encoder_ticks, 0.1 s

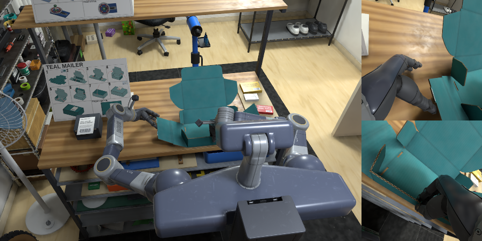R joints 17 84 -77 99 57 -96 75, 474 -8 921, -13 0 -99, 99 1 -13, 0, tips 15 36 124, 22 48 125, 4 49 124, -13 48 121, -28 49 109. L joints 48 79 -76 49 118 -69 12, 627 255 920, -22 -77 -59, -96 6 27, 96, tips 15 12 123, 21 -102 125, 4 -107 125, -12 -107 121, -28 -105 102. Torso joints 482. Base. Camera -390 225 1926, 70 -6 -71, -11 -99 -2
2244,3002,1166,3172,2693,952,2898,0,15,36,124,22,48,125,4,49,124,-13,48,121,-28,49,109,2599,2943,1179,2604,3389,1263,2183,96,15,12,123,21,-102,125,4,-107,125,-12,-107,121,-28,-105,102,482,0,0,2048

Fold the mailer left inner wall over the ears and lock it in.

2245,2995,1157,3169,2687,958,2899,0,19,69,109,19,31,116,5,44,122,-12,45,119,-28,49,109,2596,2944,1180,2597,3389,1261,2182,96,15,12,123,21,-106,124,4,-106,125,-12,-108,121,-28,-104,102,481,0,0,2048
